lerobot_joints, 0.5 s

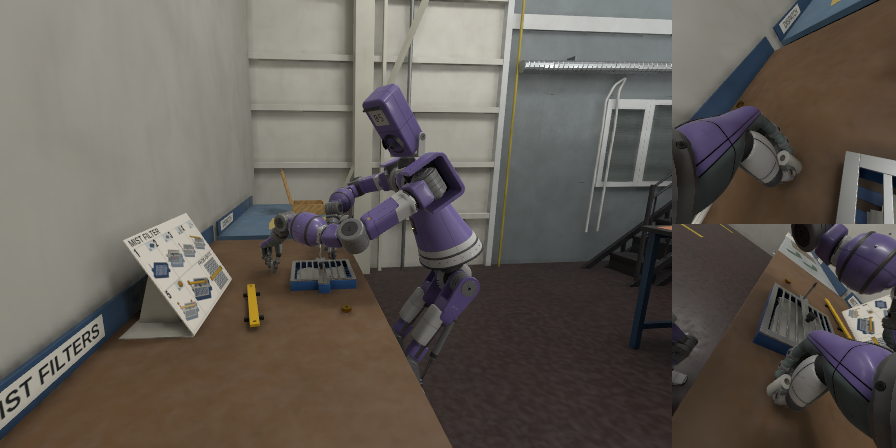R joints 91 66 -94 126 79 -40 -19, 361 -129 33, 0 0 -100, 25 97 0, 14, tips 15 31 124, 24 60 125, 6 60 125, -10 42 57. L joints 79 12 -54 68 50 -61 -4, 617 -24 34, 0 0 -100, -71 71 0, 14, tips 15 -30 124, 23 -59 126, 6 -58 125, -10 -42 56. Torso joints 446. Base. Camera 483 1318 465, -9 -98 -19, -100 9 0
{"right_j1.pos": 91.2, "right_j2.pos": 66.4, "right_j3.pos": -93.6, "right_j4.pos": 126.2, "right_j5.pos": 78.9, "right_j6.pos": -40.3, "right_j7.pos": -19.0, "right_grip.pos": 15, "right_thumb_x.pos": 15.3, "right_thumb_y.pos": 30.6, "right_thumb_z.pos": 124.1, "right_index_x.pos": 23.8, "right_index_y.pos": 59.7, "right_index_z.pos": 125.4, "right_middle_x.pos": 5.7, "right_middle_y.pos": 60.3, "right_middle_z.pos": 124.8, "right_ring_x.pos": -10.0, "right_ring_y.pos": 41.8, "right_ring_z.pos": 56.8, "left_j1.pos": 79.2, "left_j2.pos": 11.9, "left_j3.pos": -53.8, "left_j4.pos": 67.8, "left_j5.pos": 50.3, "left_j6.pos": -61.4, "left_j7.pos": -4.2, "left_grip.pos": 14, "left_thumb_x.pos": 15.0, "left_thumb_y.pos": -30.0, "left_thumb_z.pos": 124.4, "left_index_x.pos": 23.4, "left_index_y.pos": -59.2, "left_index_z.pos": 125.5, "left_middle_x.pos": 5.7, "left_middle_y.pos": -58.1, "left_middle_z.pos": 125.1, "left_ring_x.pos": -10.3, "left_ring_y.pos": -42.0, "left_ring_z.pos": 56.2, "t1.pos": 445.8, "forward.pos": 0.0, "left.pos": 0.0, "turn_left.pos": 0.0}

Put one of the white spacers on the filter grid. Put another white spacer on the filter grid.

{"right_j1.pos": 95.2, "right_j2.pos": 66.5, "right_j3.pos": -90.2, "right_j4.pos": 128.9, "right_j5.pos": 81.3, "right_j6.pos": -45.0, "right_j7.pos": -14.3, "right_grip.pos": 0, "right_thumb_x.pos": 15.3, "right_thumb_y.pos": 39.6, "right_thumb_z.pos": 121.1, "right_index_x.pos": 22.9, "right_index_y.pos": 54.9, "right_index_z.pos": 123.7, "right_middle_x.pos": 5.6, "right_middle_y.pos": 56.4, "right_middle_z.pos": 123.4, "right_ring_x.pos": -10.0, "right_ring_y.pos": 42.0, "right_ring_z.pos": 56.4, "left_j1.pos": 79.4, "left_j2.pos": 20.1, "left_j3.pos": -53.0, "left_j4.pos": 82.4, "left_j5.pos": 52.6, "left_j6.pos": -68.3, "left_j7.pos": 1.5, "left_grip.pos": 1, "left_thumb_x.pos": 16.3, "left_thumb_y.pos": -45.2, "left_thumb_z.pos": 120.2, "left_index_x.pos": 21.9, "left_index_y.pos": -50.5, "left_index_z.pos": 122.6, "left_middle_x.pos": 5.6, "left_middle_y.pos": -52.1, "left_middle_z.pos": 122.3, "left_ring_x.pos": -10.3, "left_ring_y.pos": -41.6, "left_ring_z.pos": 56.9, "t1.pos": 446.8, "forward.pos": 0.0, "left.pos": 0.0, "turn_left.pos": 0.0}
